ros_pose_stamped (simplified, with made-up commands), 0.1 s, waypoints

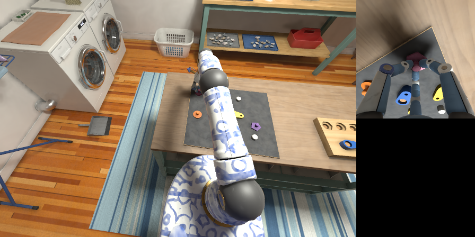R 681 105 40, 0 1 -100, 47 -88 -1, 16, tips 0 -14 146, 15 9 146, -14 8 147. Base. Camera 8 159 777, 52 6 -85, 12 -99 0
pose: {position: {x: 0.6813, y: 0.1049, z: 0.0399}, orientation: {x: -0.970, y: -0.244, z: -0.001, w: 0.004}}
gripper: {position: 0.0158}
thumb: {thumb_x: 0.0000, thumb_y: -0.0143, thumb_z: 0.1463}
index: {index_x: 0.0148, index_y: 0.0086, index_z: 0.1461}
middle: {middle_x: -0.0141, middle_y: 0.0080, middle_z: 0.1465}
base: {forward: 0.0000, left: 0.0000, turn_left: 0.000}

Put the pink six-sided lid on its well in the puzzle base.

pose: {position: {x: 0.6783, y: 0.0986, z: 0.0599}, orientation: {x: -0.970, y: -0.244, z: -0.001, w: 0.004}}
gripper: {position: 0.0008}
thumb: {thumb_x: 0.0000, thumb_y: -0.0088, thumb_z: 0.1433}
index: {index_x: 0.0078, index_y: 0.0046, index_z: 0.1431}
middle: {middle_x: -0.0068, middle_y: 0.0037, middle_z: 0.1423}
base: {forward: 0.0000, left: -0.0005, turn_left: 0.000}
